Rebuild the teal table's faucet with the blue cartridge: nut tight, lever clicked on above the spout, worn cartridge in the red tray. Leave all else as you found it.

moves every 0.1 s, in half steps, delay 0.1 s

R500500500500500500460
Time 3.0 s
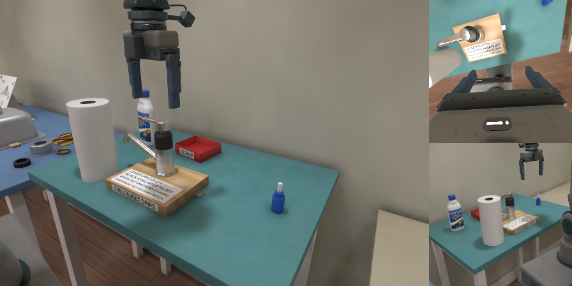C522 R470530379500600499574499433110e400463325

R500500506500508500460
R498500516502520501460
R496500533502540501500
R495502549500560500460
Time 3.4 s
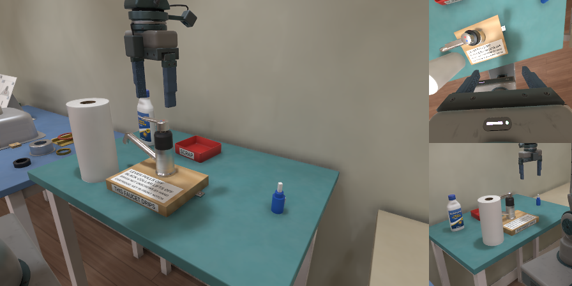C522 R470530381500600500567500426080e401463326

R494506562499574502484
R495508566499580502500
R493512566500582500500
R494518564500582500500
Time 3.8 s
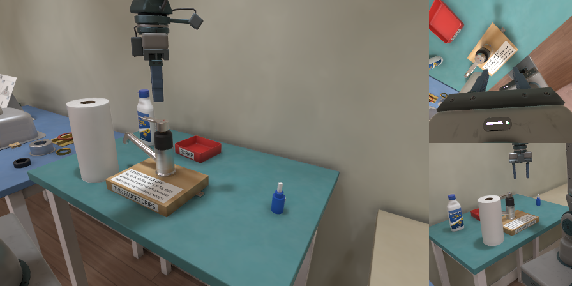C522 R468532395500600499517499402054e406463332

R493526559502580501500
R495534554502580501500
R496532539500566500500
R498526523500546500500
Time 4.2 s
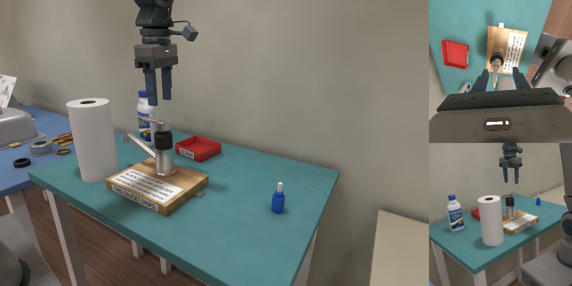C522 R467538407500600500459500409054e411464339

R498514510500526500500
hold
R500500500
hold
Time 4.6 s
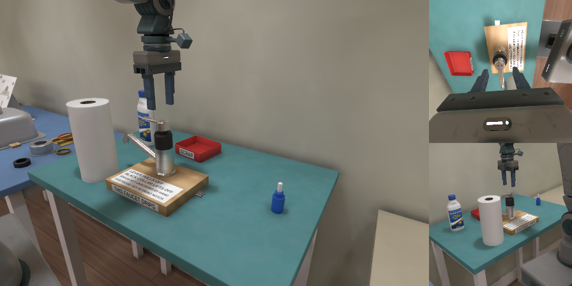C522 R467541409500600500445500416054e413465341

hold
R500500500
R500504500
R501518503
R501536503
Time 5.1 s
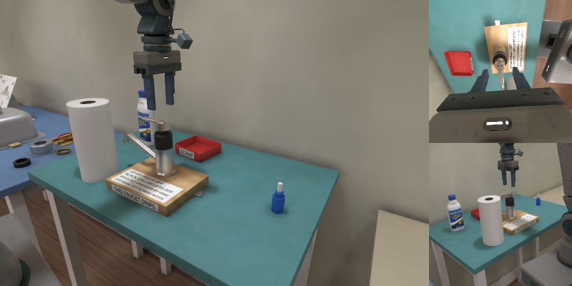C522 R467541409500600500445500416054e413465341

R501548503
R500552500
R500546500
R500534500
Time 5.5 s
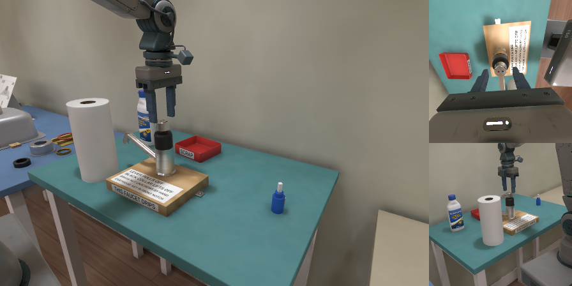C522 R467550410500600500445499416054e415466343

R500518500
hold
hold
R500500500500500500460
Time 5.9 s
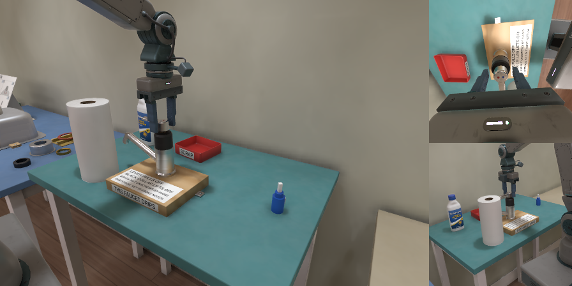C522 R467555410500600500446500416054e416466344

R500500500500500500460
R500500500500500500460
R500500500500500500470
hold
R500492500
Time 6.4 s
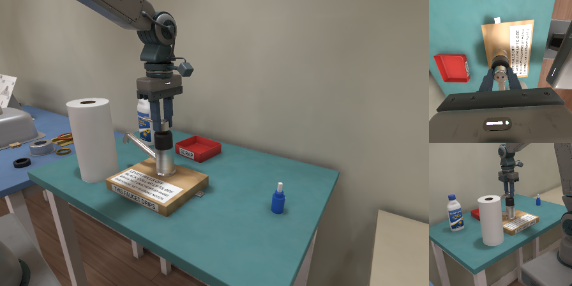C522 R467555410500600500446499416030e416466344

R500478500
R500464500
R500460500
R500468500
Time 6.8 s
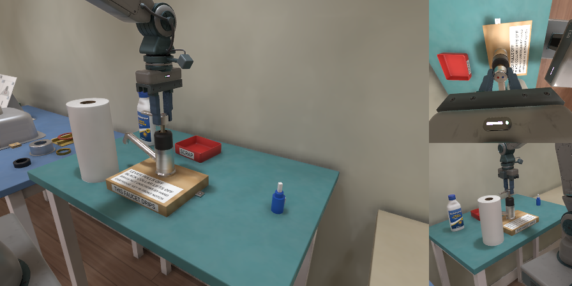C522 R467550410500600500446500416030e415466343

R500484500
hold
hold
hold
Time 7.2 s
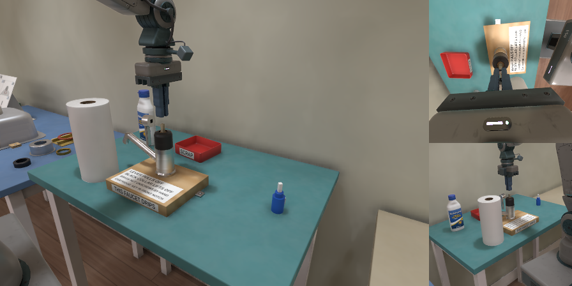C522 R467547410500600500445500416000e414465342

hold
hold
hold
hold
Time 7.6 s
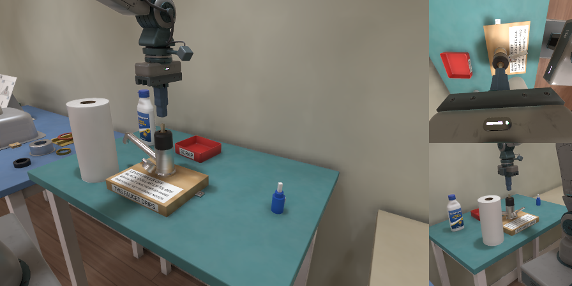C522 R467547410500600500445500416000e414465343

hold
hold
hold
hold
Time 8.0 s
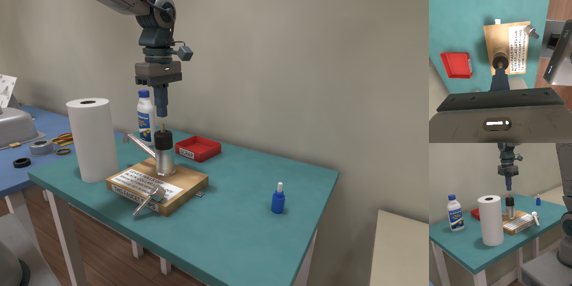C522 R467547410500600500445499416000e414465343

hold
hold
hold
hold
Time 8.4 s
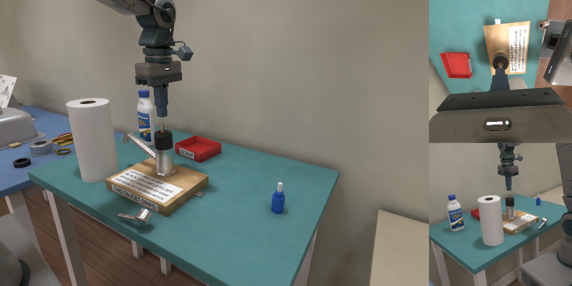C522 R467547410500600500445499416000e414465343

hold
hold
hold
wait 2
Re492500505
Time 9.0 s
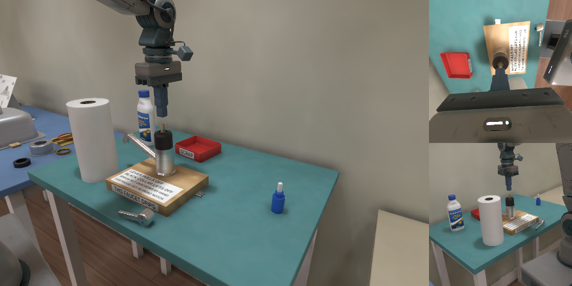C522 R467547410500600500445499416000e414465343

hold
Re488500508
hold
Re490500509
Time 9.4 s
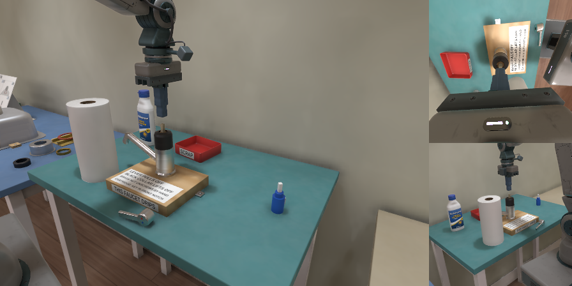C522 R467547410500600500445500416000e413465344

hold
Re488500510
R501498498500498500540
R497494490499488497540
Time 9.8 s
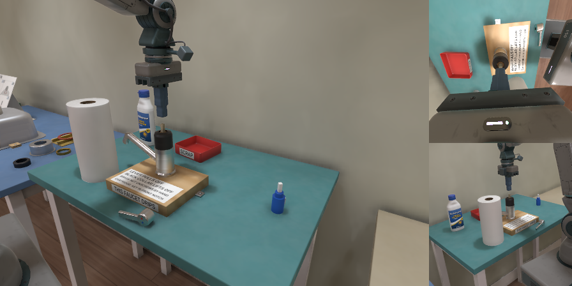C522 R467547410500600499445499416000e411465346

R498490478498478493540
R492482463496462488540
R488476453495448483540
R485476441496438482531
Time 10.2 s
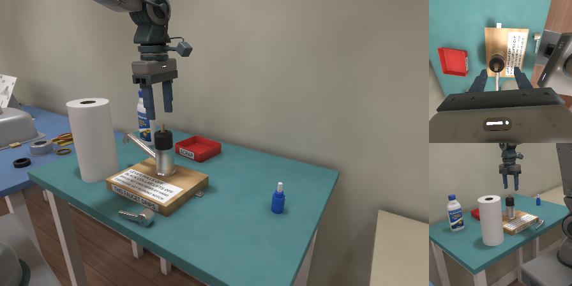C522 R466545405505600498461500408075e408464340

R487478436497434480500
R486482439499434478500e477500395
R487488442501436479500e481508389
R487494442503436480500
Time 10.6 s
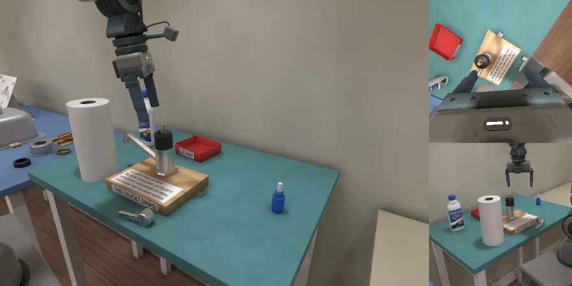C522 R463540393520598502508501400106e402463320

R487498442505438481500
R485502441509436482500
R486502439513432483500
R487502444514436486500e510562363
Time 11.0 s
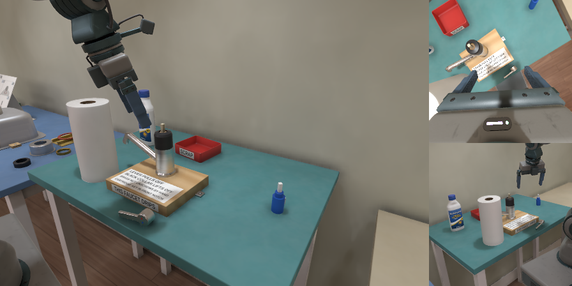C522 R460539380529594519554500416106e399468294

R486502450513444488500e521568380
R490504464510460491500e519558413
R494502476506474496500
R497502490501488498500
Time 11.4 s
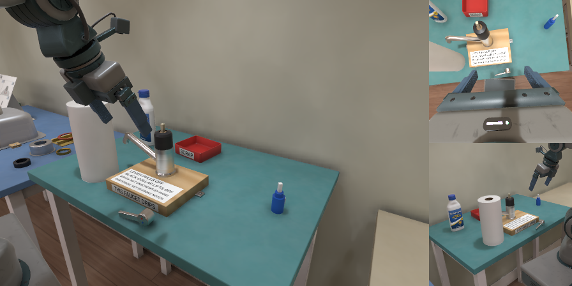C522 R457540369526588539583500445106e401481268

R501500498500496500500
R499500502
hold
hold
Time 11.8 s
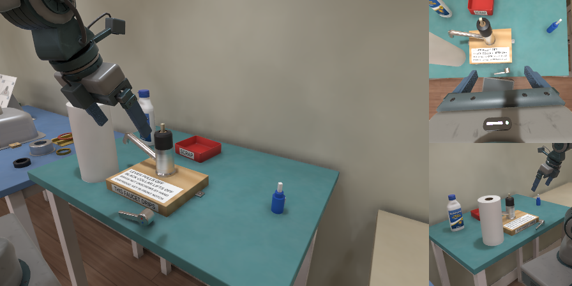C522 R457540368524588542587500450106e403484265

R500506500e500506500
R500518500e500518500
R500530500e500532500
R500542500e500540500
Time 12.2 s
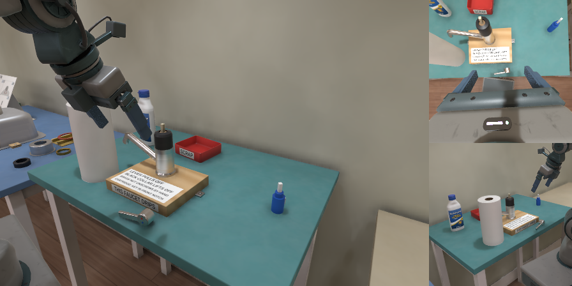C522 R457542368524588542586500450106e403486265

R500550500e497542501
R500552500e497542501
R500546500e500542500
R500540500e500542500
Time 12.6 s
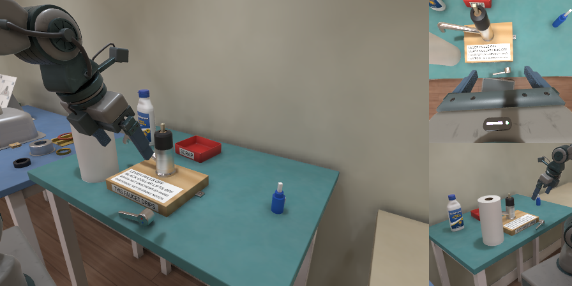C522 R457552368524588542586500450106e402494265

R500540500e500542500
R500542500e500542500
R500542500e500542500
R500540500e500542500
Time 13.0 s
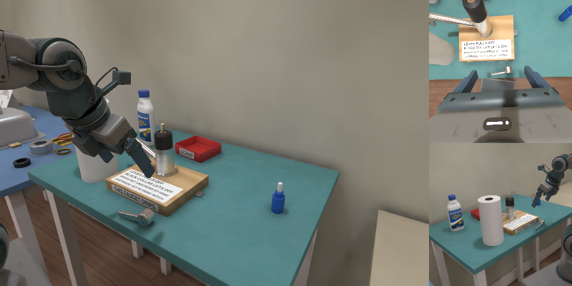C522 R457561368524588542586500450106e403504265

R500540500e500542500
R500540500e500542500
R500540500e500542500
R500540500e500542500
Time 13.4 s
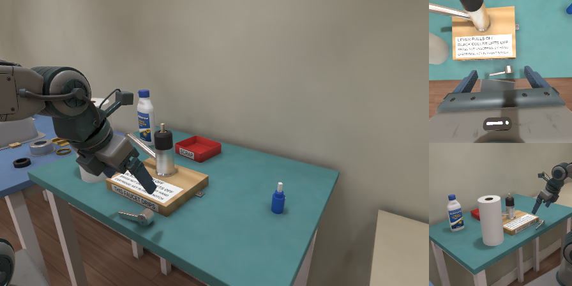C522 R457570368524588542586500450106e403513265

R500542500e500542500
R500538500e501542498
R500528500e501542498
R500514500e501526498
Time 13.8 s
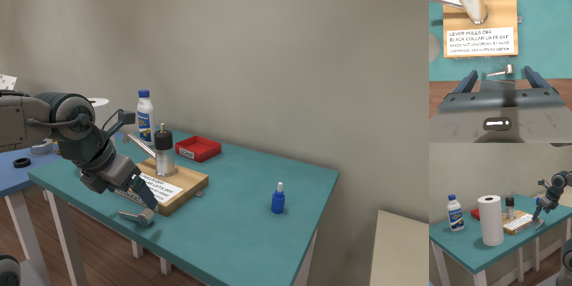C522 R457579368524588542586500450106e403522265

hold
hold
hold
hold
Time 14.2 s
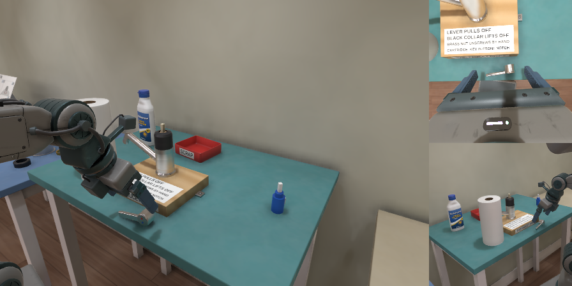C522 R457581368524588542586500450106e403525265

hold
R499514502500496500500
R499526504500492500500
R500532504501492498500
R499534502
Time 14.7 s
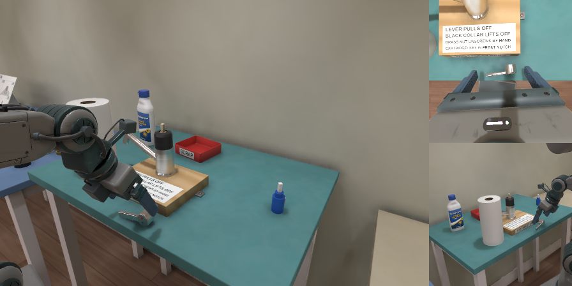C522 R457584369523588542588500452106e404525265

R500534500500498500500
R500530500
R500524500
R500518500
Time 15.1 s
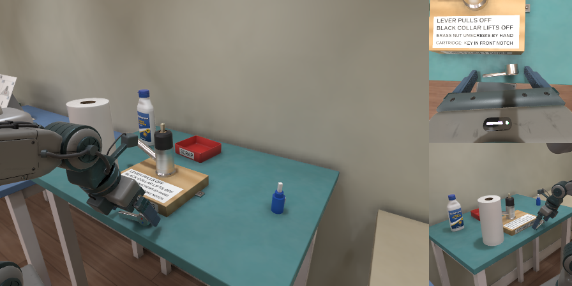C522 R457591369522588543589500454106e405525266

R500508500
hold
hold
R500500500498500499460
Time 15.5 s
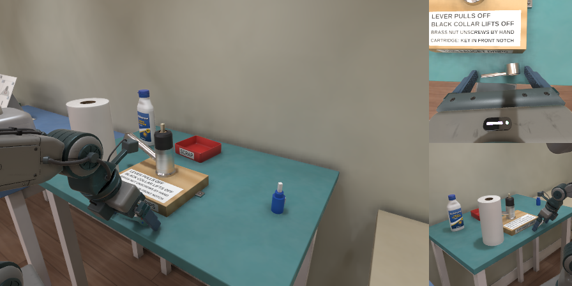C522 R456593369522588543589500454106e405524266

R500500500500500500460
R500500500500500500460
R500500500500500500490
R500492500500500500490
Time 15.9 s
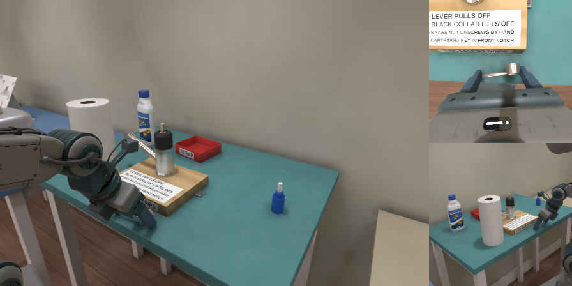C522 R456593369522588543589500454085e404524266

R500478500500500500490e505506491
R500464500
R500454500
R503452499497504501500
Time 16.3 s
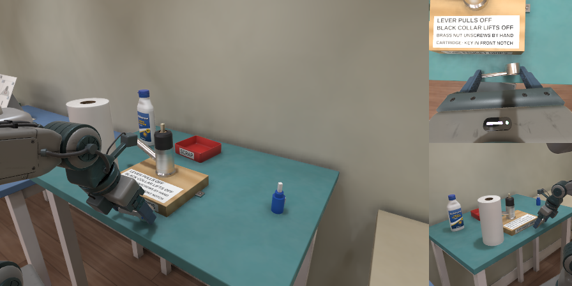C522 R456589369522588543589500454085e405525265

R507460498492510505500
R518470498483522511500
R527474497474536518500
R534476493467546526500
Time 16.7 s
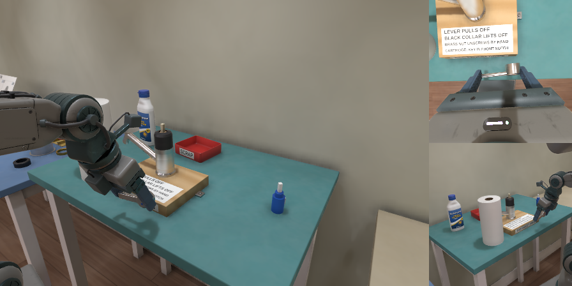C522 R458580368522591535585500447085e404521270

R541478492463556536500
R543480493463560542500
R543484494468560546500
R541488494475556546500
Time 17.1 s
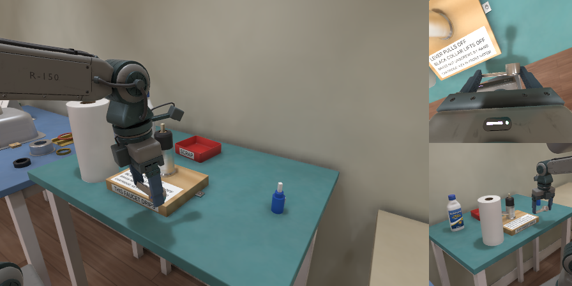C522 R467575367505600504557501418085e404507299

R538494495482552544500
R535502498488550545500
R535512498492550546500
R537522497497552550500
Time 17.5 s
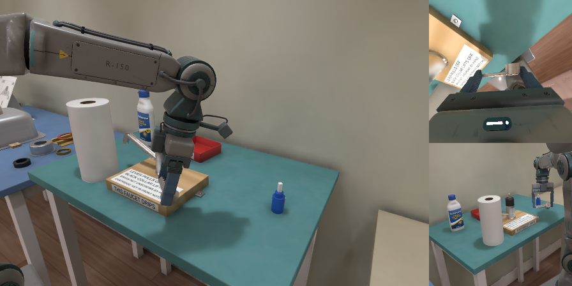C522 R475573365470595494519500402085e410505339

R539530497502552552500
R537532497505550549500e612556548
R531530497508542541500e595534490
R527526497510538536500e578514444
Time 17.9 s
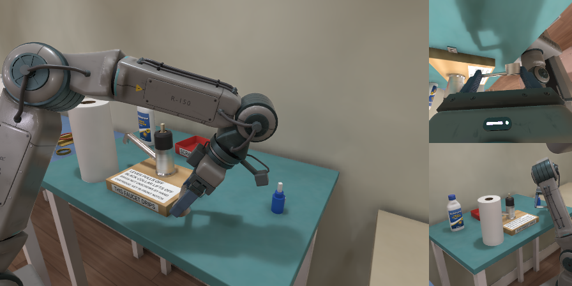C522 R483579365438577513480500402085e433517361

R524524498512536532500e568508425
R525524496515534529500e560512428
R520522497513528522500e547514449
R515516499509520516500e531512469
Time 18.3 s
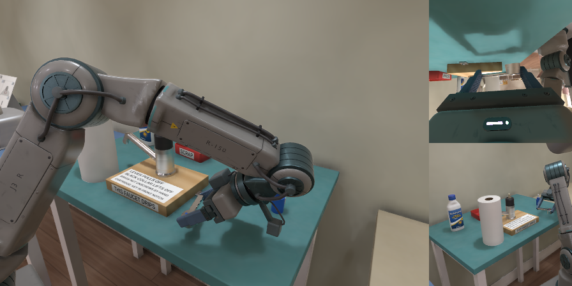C522 R488585364427557538454500411085e448520348

R506510500504512508500e516506485
R503504499501504503500
hold
hold
